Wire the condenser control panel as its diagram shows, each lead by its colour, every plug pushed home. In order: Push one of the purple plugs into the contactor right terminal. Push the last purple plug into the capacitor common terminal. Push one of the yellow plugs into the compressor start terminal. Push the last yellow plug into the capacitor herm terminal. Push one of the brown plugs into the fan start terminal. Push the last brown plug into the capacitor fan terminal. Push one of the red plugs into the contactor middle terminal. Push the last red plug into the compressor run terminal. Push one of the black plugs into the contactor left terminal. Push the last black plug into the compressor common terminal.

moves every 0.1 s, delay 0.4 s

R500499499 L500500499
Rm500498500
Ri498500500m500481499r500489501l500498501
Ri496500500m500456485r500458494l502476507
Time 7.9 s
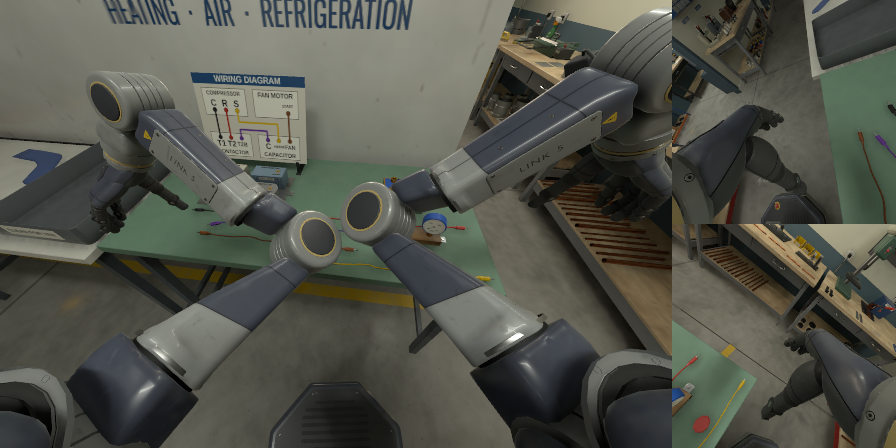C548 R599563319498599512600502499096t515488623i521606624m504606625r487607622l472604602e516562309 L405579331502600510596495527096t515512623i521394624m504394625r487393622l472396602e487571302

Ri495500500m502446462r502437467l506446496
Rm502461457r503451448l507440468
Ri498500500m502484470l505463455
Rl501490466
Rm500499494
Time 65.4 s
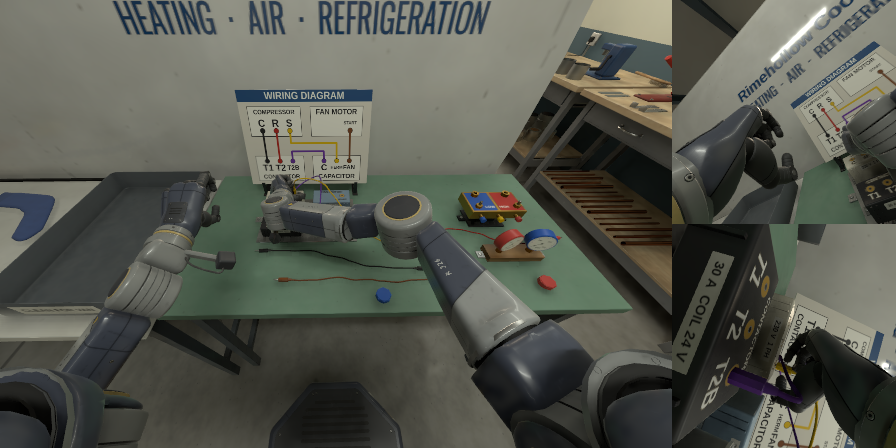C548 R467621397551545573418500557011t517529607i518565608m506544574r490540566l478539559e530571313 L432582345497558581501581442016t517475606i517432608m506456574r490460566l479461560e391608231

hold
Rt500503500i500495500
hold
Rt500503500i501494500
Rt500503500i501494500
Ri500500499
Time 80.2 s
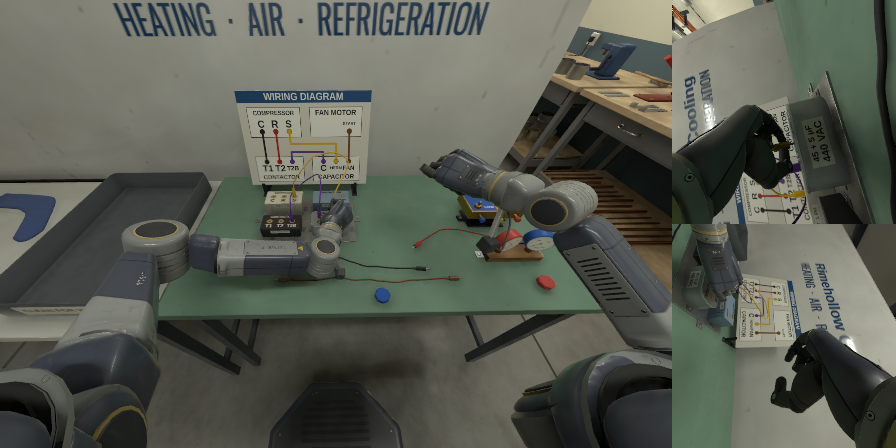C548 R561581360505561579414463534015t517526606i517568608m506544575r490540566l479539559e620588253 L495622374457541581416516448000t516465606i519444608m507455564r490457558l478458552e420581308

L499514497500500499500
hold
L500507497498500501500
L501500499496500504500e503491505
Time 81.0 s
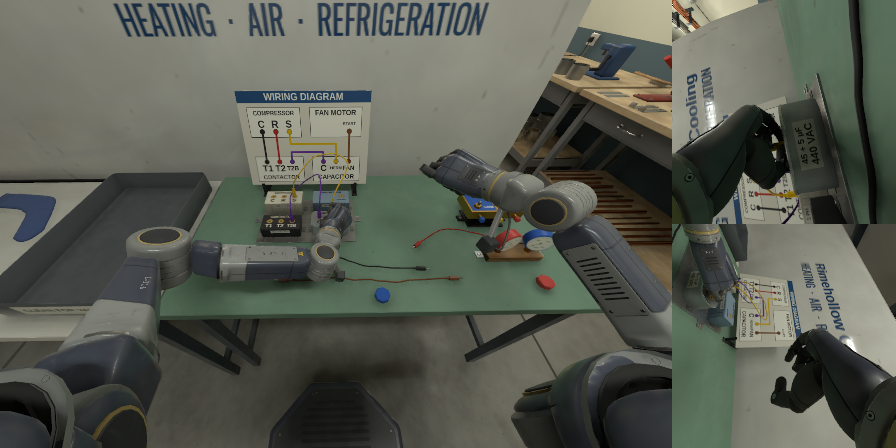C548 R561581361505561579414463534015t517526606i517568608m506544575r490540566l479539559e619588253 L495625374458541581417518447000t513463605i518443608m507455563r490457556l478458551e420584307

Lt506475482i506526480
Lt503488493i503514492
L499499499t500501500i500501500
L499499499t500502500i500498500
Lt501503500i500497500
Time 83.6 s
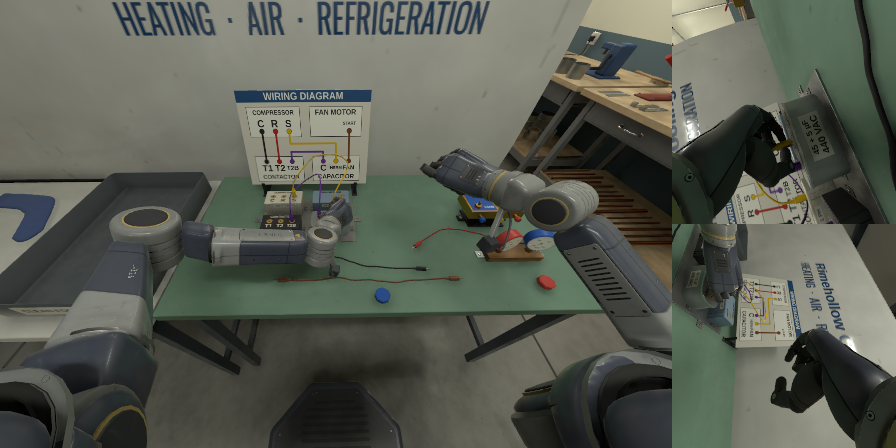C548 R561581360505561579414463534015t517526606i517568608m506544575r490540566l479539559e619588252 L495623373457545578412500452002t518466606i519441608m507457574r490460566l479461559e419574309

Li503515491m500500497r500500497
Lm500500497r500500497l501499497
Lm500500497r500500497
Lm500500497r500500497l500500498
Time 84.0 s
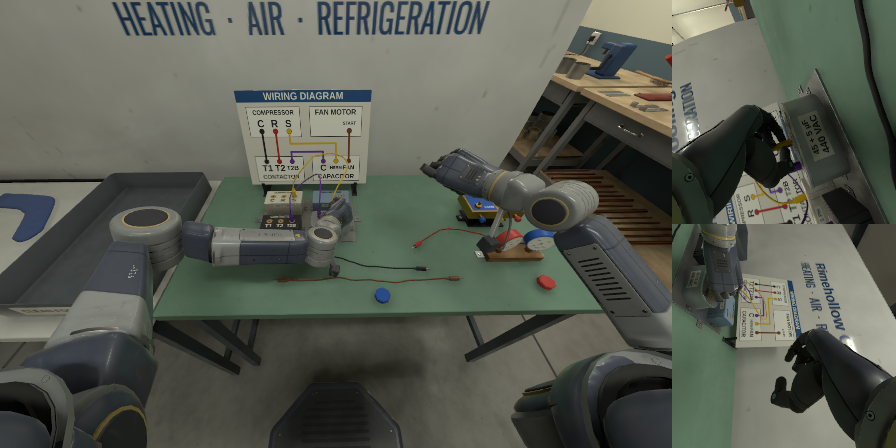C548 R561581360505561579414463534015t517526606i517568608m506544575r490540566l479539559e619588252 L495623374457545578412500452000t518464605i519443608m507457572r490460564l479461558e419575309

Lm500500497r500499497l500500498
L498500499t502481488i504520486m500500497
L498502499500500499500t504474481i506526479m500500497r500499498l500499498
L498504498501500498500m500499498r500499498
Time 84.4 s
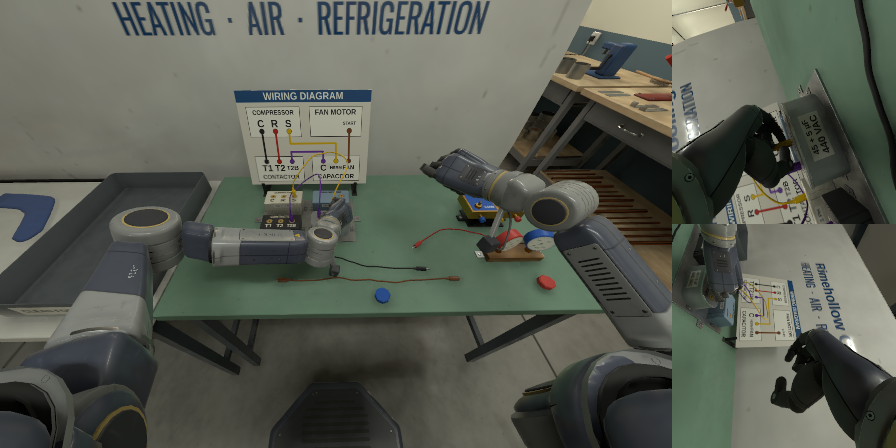C548 R561581360505561579414463534015t517526606i517568608m506544575r490540566l479539559e619588252 L495623373457545578412500452000t518464605i518443608m507457568r490460561l479460555e419575309

L498507497501500498500t504473481i506527478m500499498l500499499
L498510497501500498500r499499499l500499499
L498512498500500498500i507528477m500499499r499499499
L497514498
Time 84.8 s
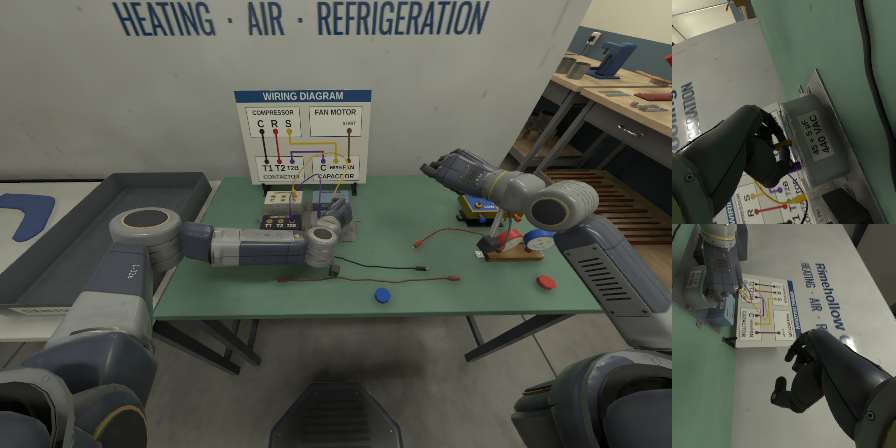C548 R561581360505561579414463534015t517526606i517568608m506544575r490540566l479539559e619588252 L495623374458545579412501452000t518463605i519443608m507456565r490459558l479460552e419575309

L497516498499500499500e500505499
L497517498
L497516498499500500500
L498512499
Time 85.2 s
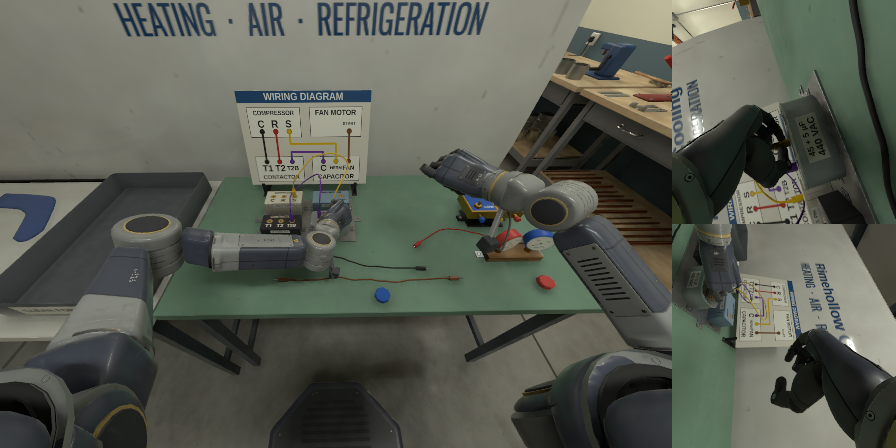C548 R561581361505561579414463534015t517526606i517568608m506544575r490540566l479539559e619588253 L495624374459544580412505452000t515462605i518442608m507455563r490458556l478459551e419578308

L499504499496500503500
L500499500495501505500
L500499500498501504500
hold
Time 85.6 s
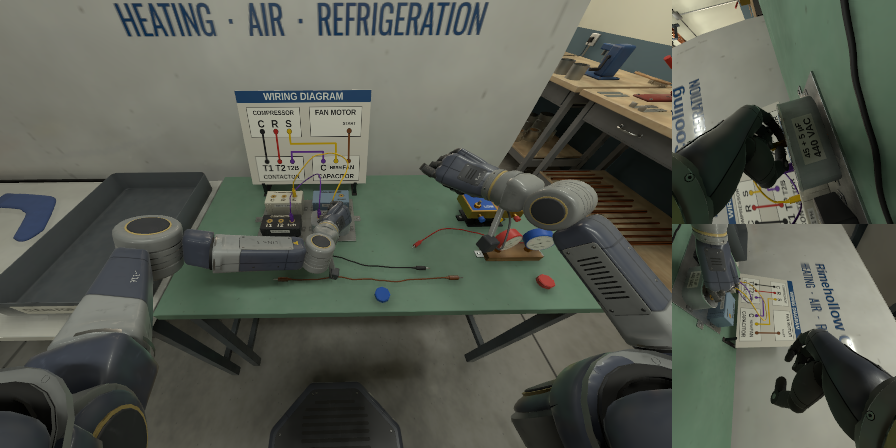C547 R561581361505561579414463534015t517526606i517568608m506544575r490540566l479539559e619588253 L494625374460544580413507452000t512461604i518441608m507455563r490458556l478458551e418578309

L499500499
hold
Lt507477483i506527480m500500499r500499499
Lt506481487i505524484l500499499
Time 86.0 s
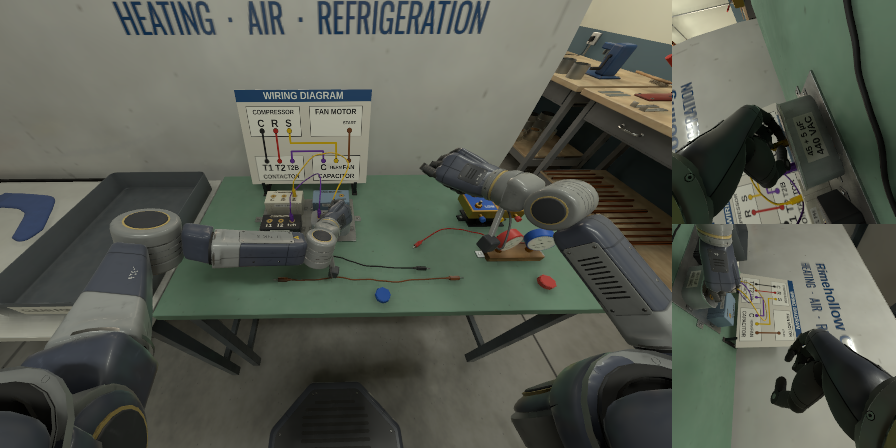C548 R561581360505561579414463534015t517526606i517568608m506544575r490540566l479539559e620588253 L495624374458545579412501453000t514462605i518442608m507455563r490458556l478458551e419575309

L499500499500500500500t505485491i504520488m500499498r500499498
Lt505489494i503517491m500499498r500499498l500499498
L499499499t504493496i502512494
L498498499t503496498i501508496
L498497499t503497499i501507497m500501501r500500501l500500501
Lt502498499i501506497m500501502l501501502
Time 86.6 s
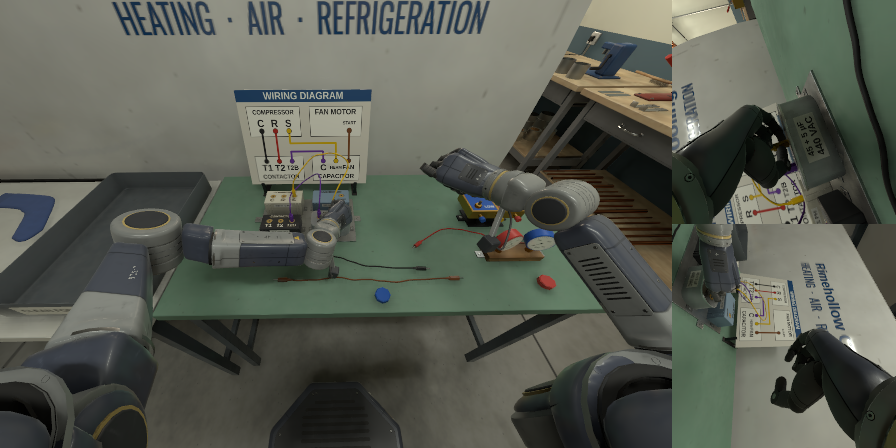C548 R561581360505561579414463534015t517526606i517568608m506544575r490540566l479539559e620588252 L495624374458545579412501453000t514463605i519442608m507454561r490457555l478457550e419575309

Lt502498499i501505497m500501503r500501502l501501502
Li501505498m500501503r500501503l501501502
Lt501498500m500501504r500501503l501501503
R496500497498500501500t500499500i500502500 L498498498t500499500i500503499m500500501r500500501l500501501
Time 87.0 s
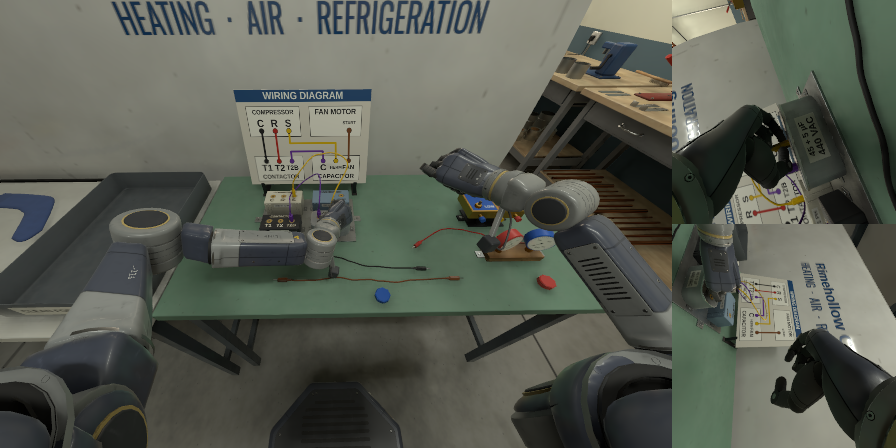C548 R560581360505561579414463534015t517526606i517568608m506544575r490540566l479539559e619588252 L495624373458545579412501453001t516464605i518442609m507454560r490457554l477457549e419575309

R489502495494502505500 L499497497t500499500i500501500m500499498r500500498l500500499
R480505492491504508500t500499500 L501497494t500501499i500499499r500499498
R474510491488505511500 L504496489t500503500i500498499
R470514491485506513500 L508493483t500505500i500497499l500499499
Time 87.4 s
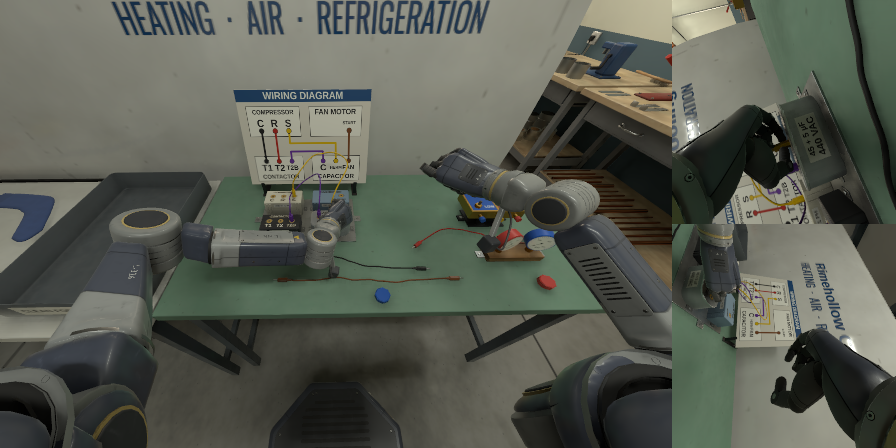C548 R560581360504561579414463534015t517526606i517568608m506544575r490540566l479539559e619588252 L495624373458545579412501453001t517465606i519442609m507456565r490458558l478459553e419575309

R466517491483506514500 L512487477t500507501i499493499m500501502r500501501l500500501e508496504
R462519490482506515500 L508481473499499500500t500507500i499492499m500502506r500500503l501502503e506492504
R458520489482507515500 L494473469497494499500m500502507r500501504l501502505e499489502
R454521487481507515500 L479465466494491499500t500502501m500501507r500503505l500501503
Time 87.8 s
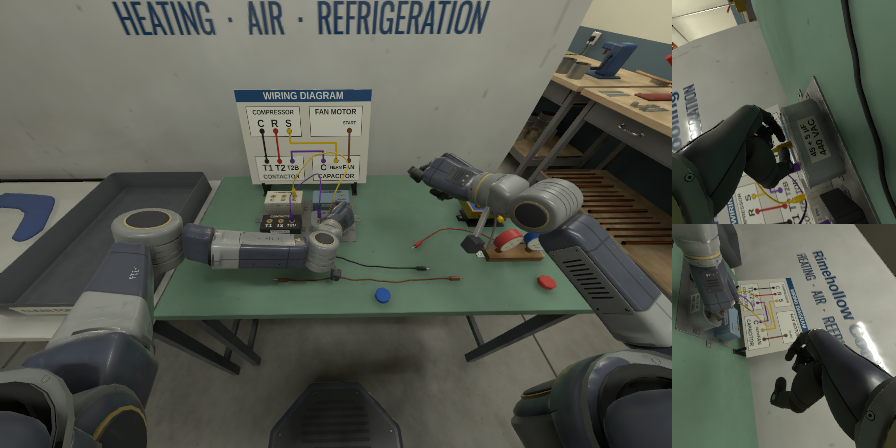C548 R551585357499573568422457545017t517525606i517570608m506544575r490540566l479539559e619588256 L496622370458545579412501452004t517467605i518440609m507455563r490457556l478459551e420575309

R450521485480507515500 L465461465491490499500m499500505r500503504l500501505
R447522483480508515500e472517529 L456459467489490498500m499499504r500502503
R443523482481509513500e468517530 L451460471489491498500r500500502l501501503
R441523481481509512500e461518530 L447462475489493498500r500500502
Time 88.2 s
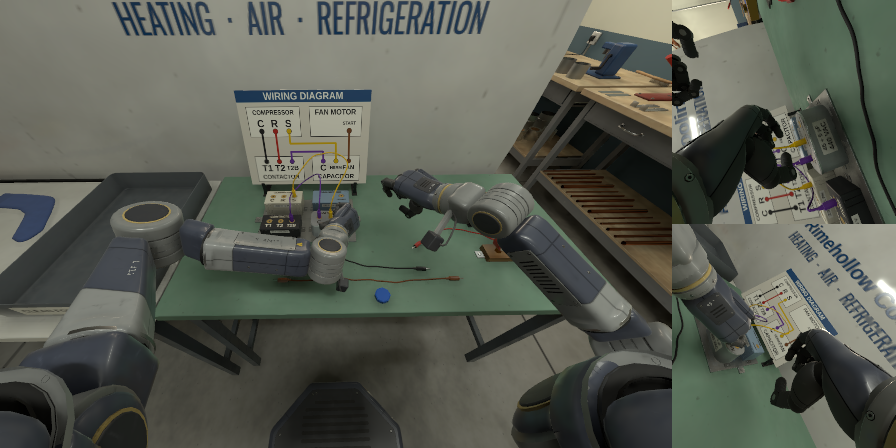C548 R533595352487588546437456565017t517525606i517570608m506544575r490540566l479539559e613593266 L496613357454548575415500448014t517474606i517432608m507457569r490458560l478460555e421572310

R440524480482510511500e457518527 L444465479491496497500
R441524478483512509500e453517524 L443469482494499496500r500499501
R442525477485513507500e450517519 L443473486497500496500i500501500r500499501
R444528475487514506500e449516513 L446477490500500496500
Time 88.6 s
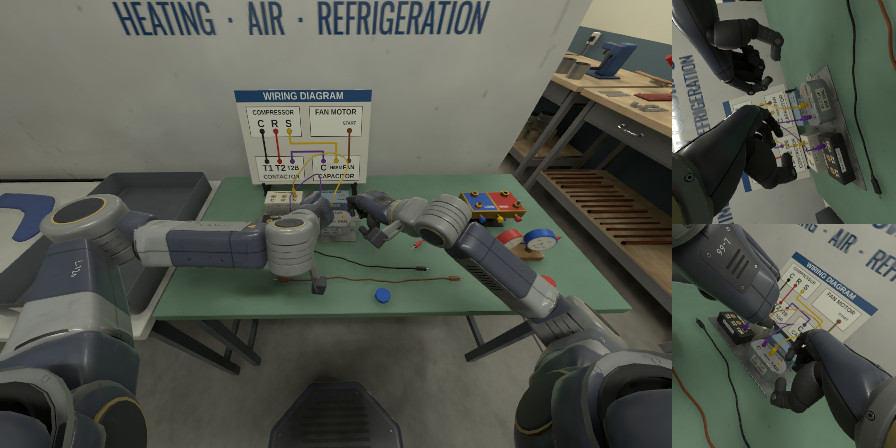C548 R509605344471593521455467583017t517525606i517570608m506544575r490540566l479539559e601601279 L477596343447560560422494438015t517474607i517431608m506456574r490461564l479461559e408565305

R447533474488515506500e451516506 L450482492504501495500
R454535476490515505500e456515499 L456487493507502496500
R465535480492514504500e465513494 L464491495508501497500
R477528486494511503500 L475495496506501498500
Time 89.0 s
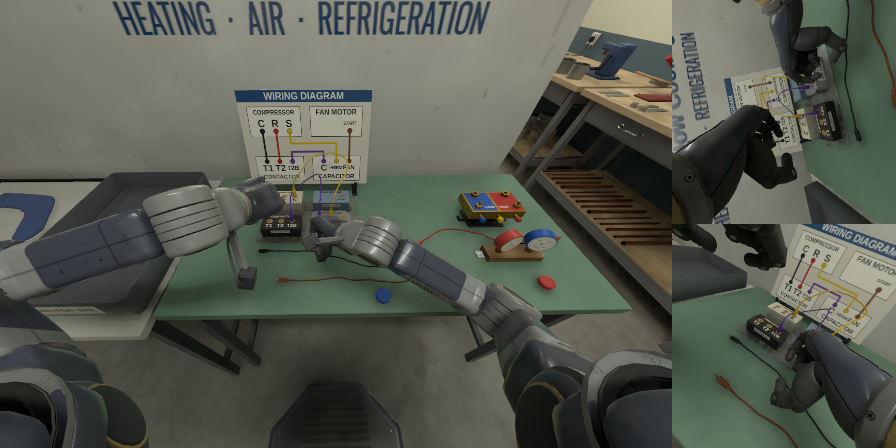C548 R483617334461592504475485596017t517525606i517570608m506544575r490540566l479539559e581609290 L453583336450567555422493437015t517474607i517432608m506456574r490460565l479462559e385562284

R491514493 L490498498503500499500
R499503498 L499499500
R502500500500501500500
R501499500 L501499499
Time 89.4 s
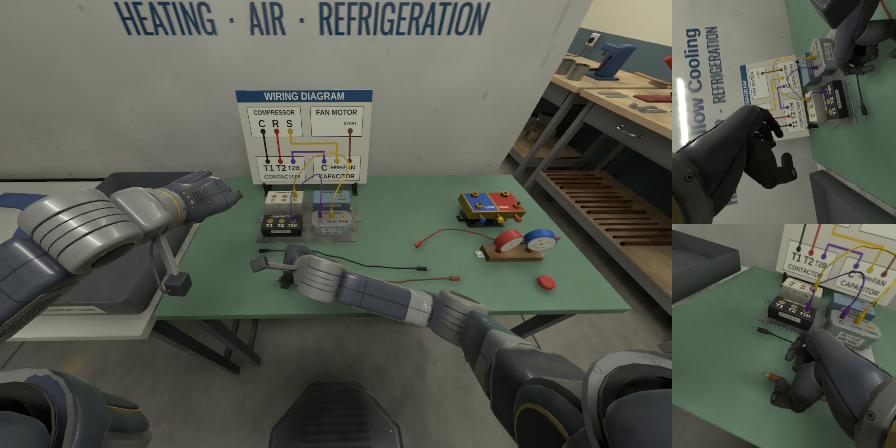C548 R464632325456590500497499600017t517525606i517570608m506544575r490540566l479539559e562616290 L435578335456565562421504439015t517474607i517432608m506456574r490460565l479462559e375572255

hold
R500502499500499500500t500505500i500495500
R501509500
R502515500501498501500i500495500
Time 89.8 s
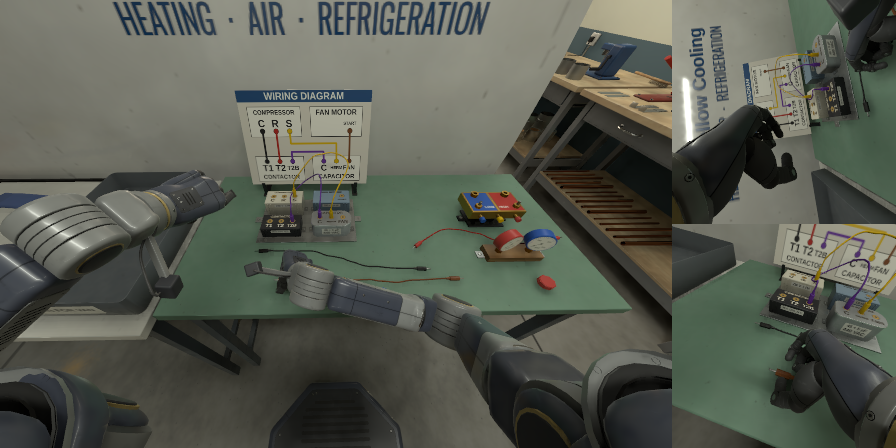C548 R462635324455589500501500600017t517525606i517570608m506544575r490540566l479539559e559617289 L433578334456564563421505439015t517474607i517432608m506456574r490460565l479462559e374575249

R502514500i500495500
R501511500t500501500i500495500
R501506500t501502500i501495500
R501503499t501503500i501495500
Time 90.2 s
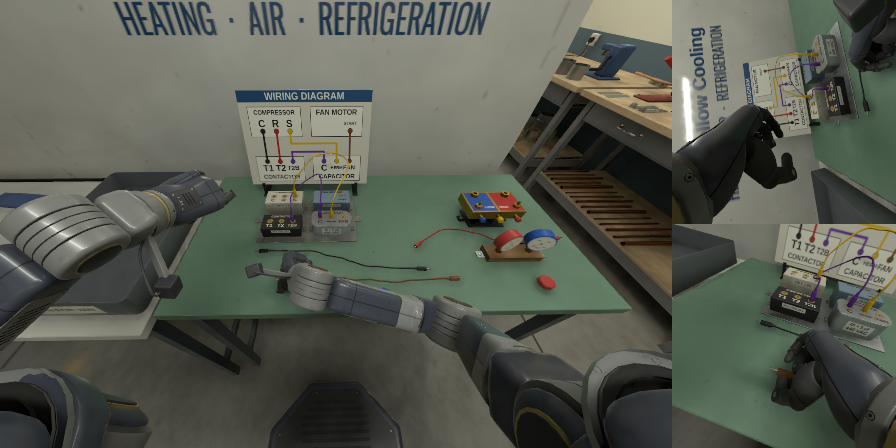C548 R462637324455589500499500600011t517529606i517566608m506544575r490540566l479539559e559618288 L433578334456564563421505439015t517474607i517432608m506456574r490460565l479462559e374575250

Rt500503500i501495500
Rt499503500i500495500
Rt500499499i500499499
Rt500502498i500497497m500500498r500500499l500500499
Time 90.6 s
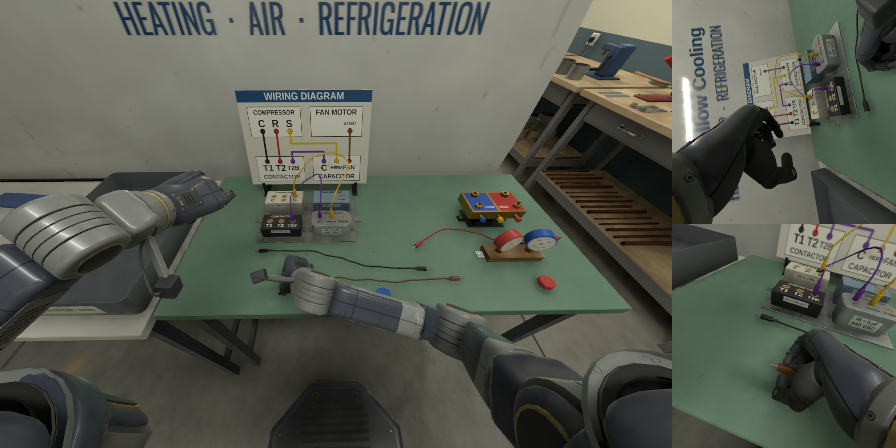C548 R463642324454589500498499600006t518531606i518560608m506544575r490540566l479539559e561620285 L433578334456564563421505439015t517474607i517432608m506456574r490460565l479462559e374575250

Rt500506497i501495496m500500497r500500497l500500497
Rt500505498i501496498m500500497
Rt500501499i500498499m500500497r500500497l501500497
Rm500500497r500500497
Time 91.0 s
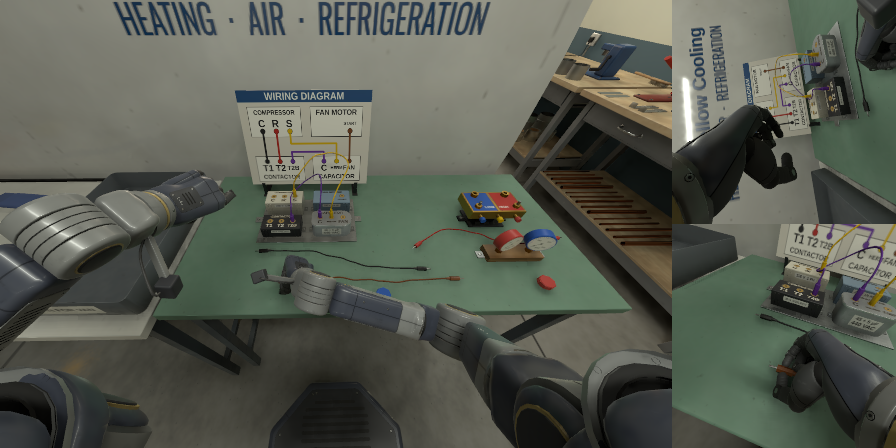C548 R463642324455589500498499600003t518532606i519557608m507544575r490540566l479539559e561620285 L433578334456564563421505439015t517474607i517432608m506456574r490460565l479462559e374575250

R502499500m500500497r500500497l500501498
Rt500501500m500500497r500500497l500501498
hold
Rm500500497r500501499l500501499
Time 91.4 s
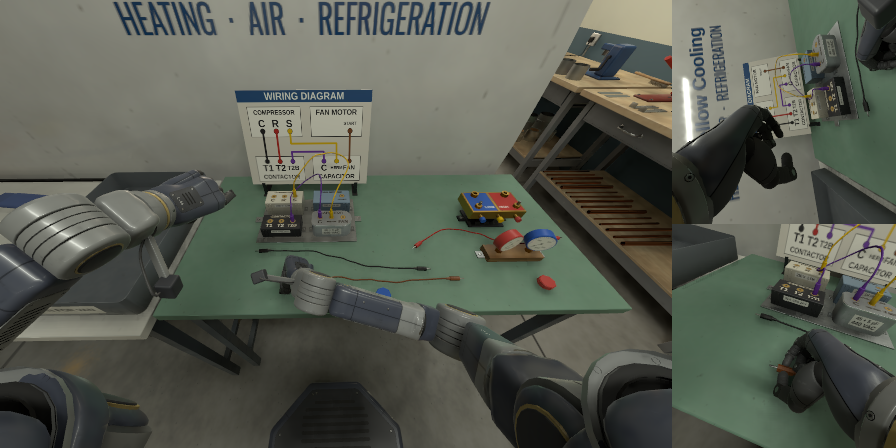C548 R463642324455589500498500600002t518534605i519557607m507544570r490540562l479540556e561620285 L433578334456564563421505439015t517474607i517432608m506456574r490460565l479462559e374575250

hold
hold
R501497499500499500500t500501499r499501499
R501493499
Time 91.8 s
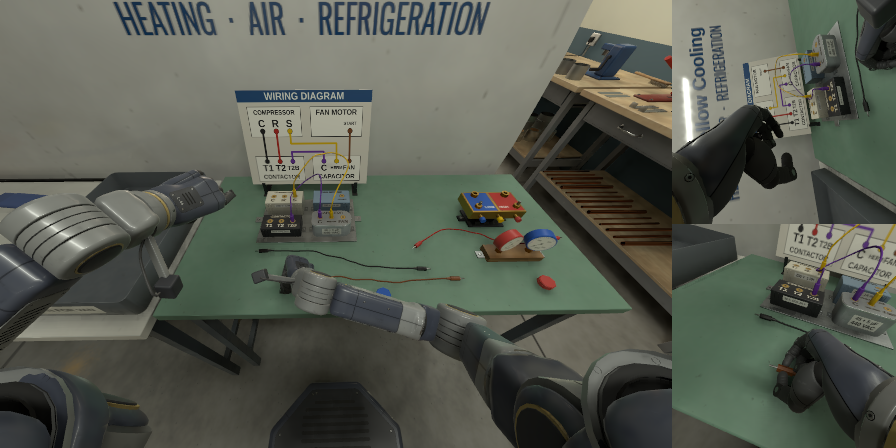C548 R463642325455589500498500600002t518534606i519557607m507544567r490540559l479541553e561620285 L433578334456564563421505439015t517474607i517432608m506456574r490460565l479462559e374575250

R501482499501499498500e497491513
R501471500503498497500e495486520
R507467507505496494500e497482523
R513468515508493489500
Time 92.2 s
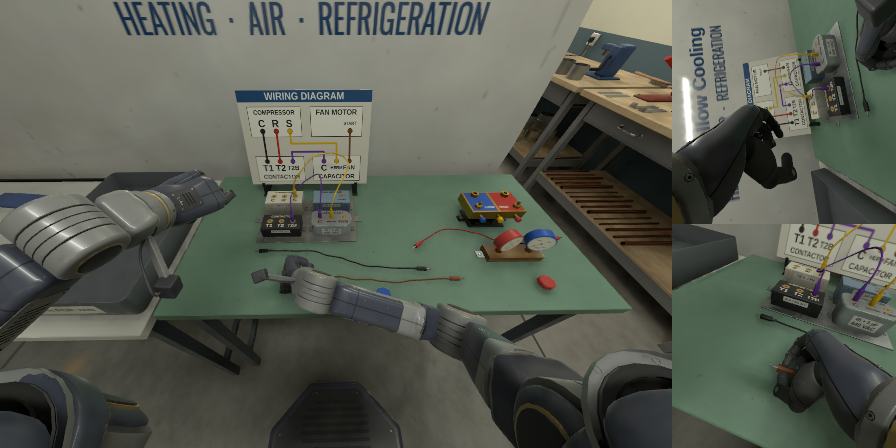C548 R463641324455589499498500600002t518534606i519557607m507544565r490541559l478541553e561620285 L433578334456564563421505439015t517474607i517432608m506456574r490460565l479462559e374575250

R519469522511490485500r500501499
R522471526513489483500
R524473528514487482500
R525474528514486480500e517467520
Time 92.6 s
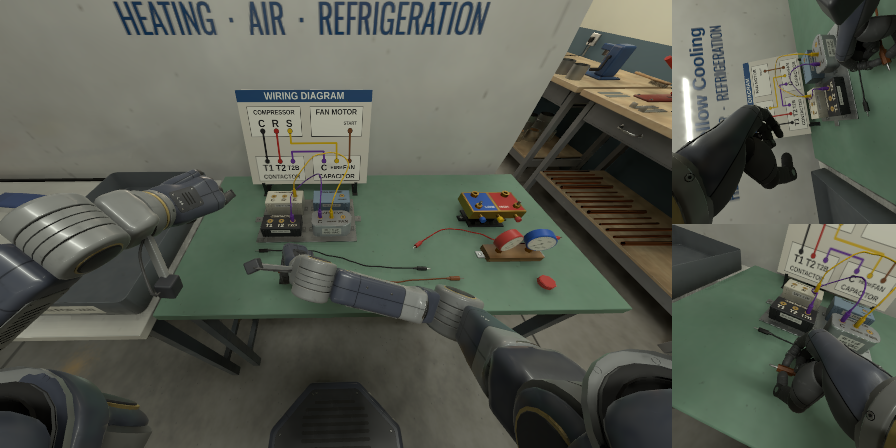C548 R465629327462592503492494600002t518534606i519557607m507544565r490541558l478541553e560614292 L433578334456564563421505439015t517474607i517432608m506456574r490460565l479462559e374575250

R525474528515485479500e518465518
R525474528516485479500e520467514
R525475527516485480500t500502498e521468510
R524476528517485480500i500498499l500500499
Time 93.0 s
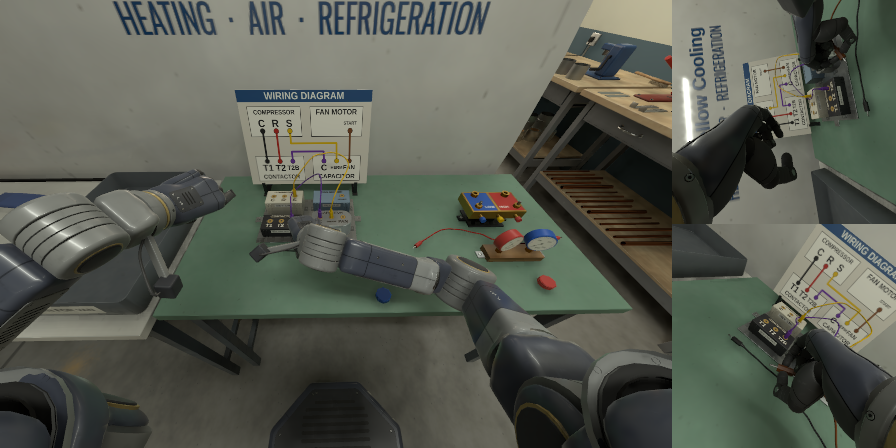C548 R474618338482597515474481595002t518534606i519557607m507544565r490542558l478541553e564602303 L433578334456564563421505439015t517474607i517432608m506456574r490460565l479462559e374575250

R523480530517486480500i500497499
R521487533516487480500i501496498m500501499
R519495537515487480500t500503499i501495498m500501498r500501499
R517503541515488481500t500504498i501494497l500500499e512484499
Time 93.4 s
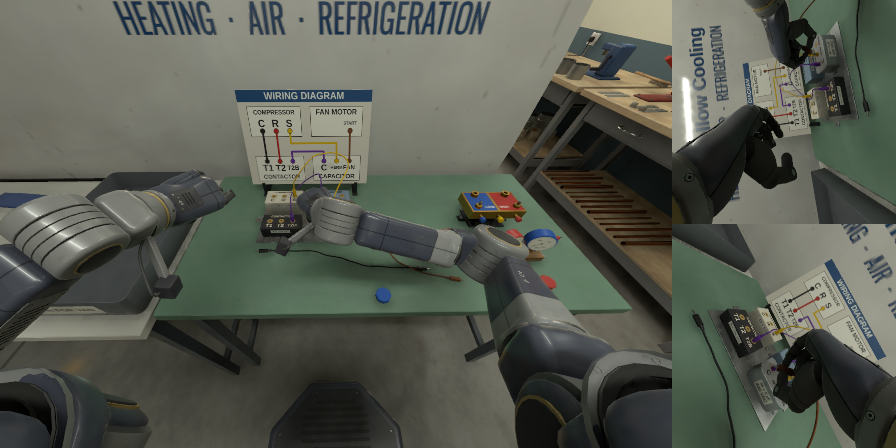C548 R487605353510591540443473577002t518534606i519557607m507544565r490542558l478541553e572587309 L433578334456564563421505439015t517474607i517432608m506456574r490460565l479462559e374575249

R515508542515490482500i501493497r500501499e509488499
R514511542514491484500t500505497r500500499e505494499
R513516539512491486500t500506497i501492497e502500499
R512519534511492488500t500507497e500505499
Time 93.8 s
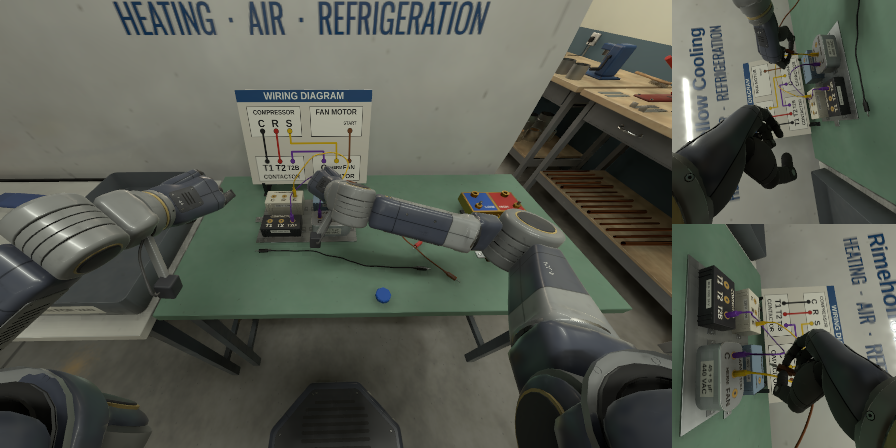C548 R497600370526573564421478557002t518534606i519557608m507545564r490543557l478541552e581577310 L433578334456564563421505439015t517474607i517432608m506456574r490460565l479462559e374575249

R509522526509494490500i502491496
R506524519506496492500
R503518512503497496500m500500499
R502510505t500505498i500494497
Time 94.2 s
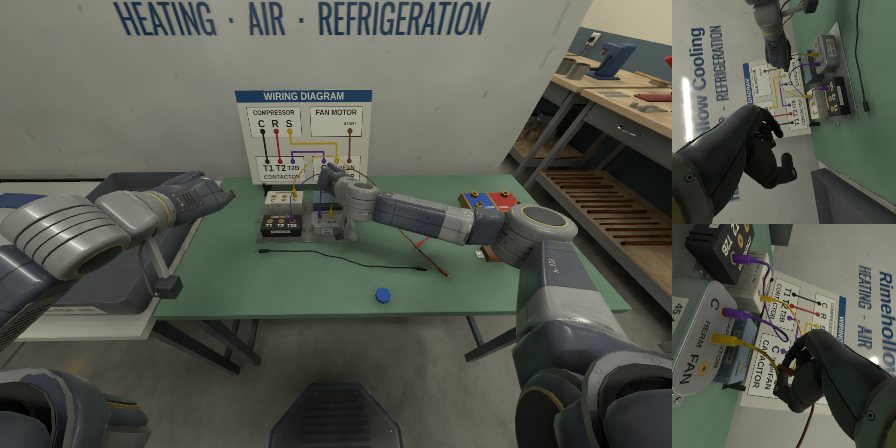C548 R503606389531551580410489542001t518534606i519556608m507545563r490543556l478541551e583574309 L433578334456564563421505439015t517474607i517432608m506456574r490460565l479462559e374575249

R501504501500500500500t500504499i500495498m500500501l501500500
Rr500500501l501500501
Rt500504498
R501499499m500499501
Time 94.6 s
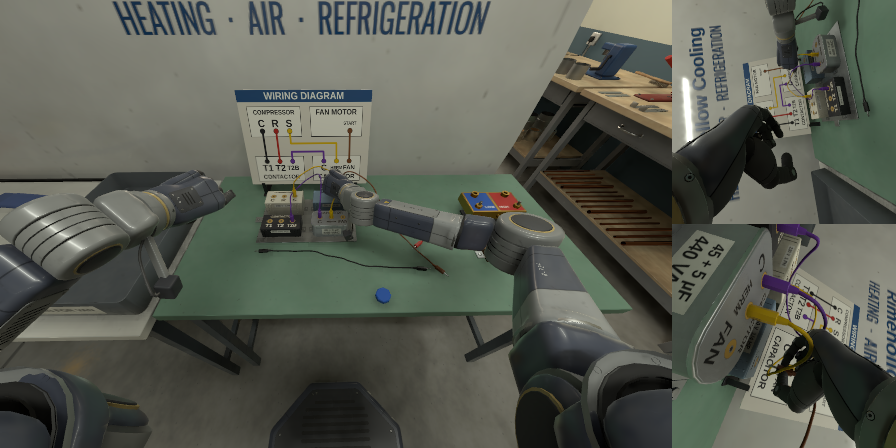C548 R505614398531542585407496536001t518534606i520556608m507545563r490543556l478541551e582578309 L433578334456564563421505439015t517474607i517432608m506456574r490460565l479462559e374575249

hold
R501501499
R501505498
R501506498501501501500
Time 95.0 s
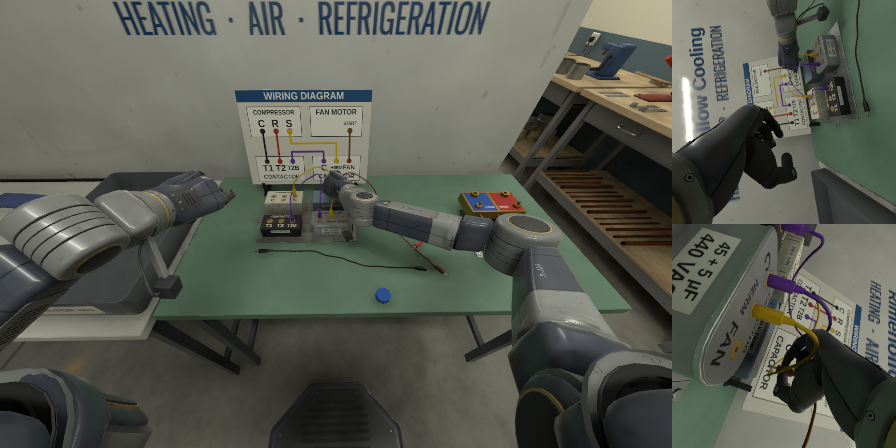C548 R505615398531542585407496536002t518534607i519556609m507545564r490543557l478541552e581579309 L433578334456564563421505439015t517474607i517432608m506456574r490460565l479462559e374575249

R501505499
R500505499
R500506498
R501505498
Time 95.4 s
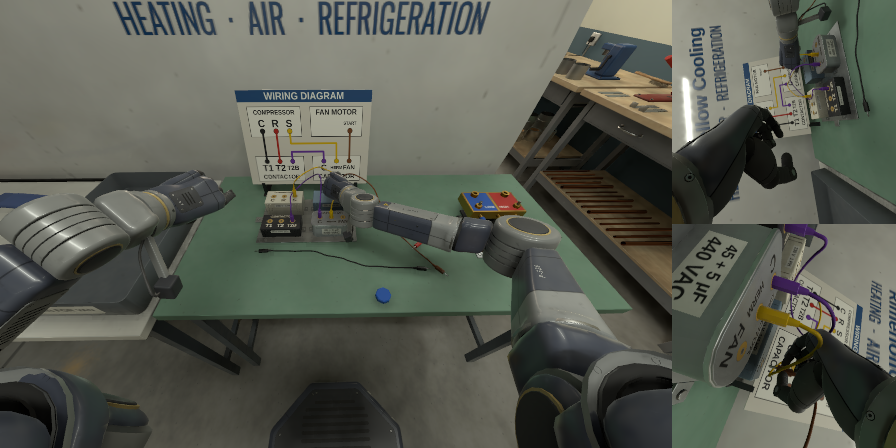C548 R505617398531542585407495536001t518534607i519556609m507544565r490543557l478541552e581580308 L433578334456564563421505439015t517474607i517432608m506456574r490460565l479462559e374575249

R501505499
Rt500505498i501494497m500500501r500499501
R500502498t500506497i501493496m500501500
Rt501507497m500501499r500500499
